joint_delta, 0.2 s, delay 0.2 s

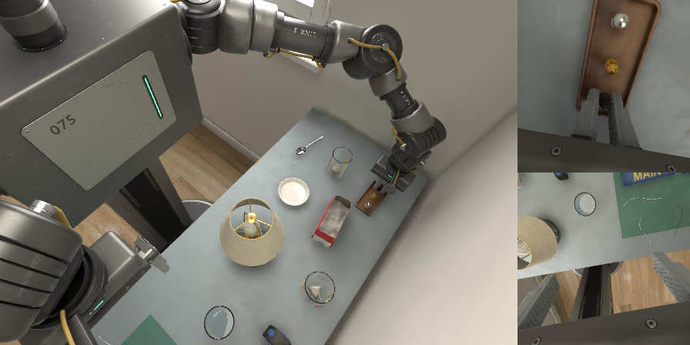R joints 133 29 -95 137 -71 37 -158, 349 -168 439, 0 0 -100, 0 -100 0, 110. L joints 79 41 -123 57 -51 14 18, 560 500 24, 0 0 -100, -100 7 0, 13. Torso joints 790. Base. Camera 506 -93 840, -31 40 -86, 78 63 1

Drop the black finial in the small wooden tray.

R500499500499500500499500 L488492500481506507498515 B500500500
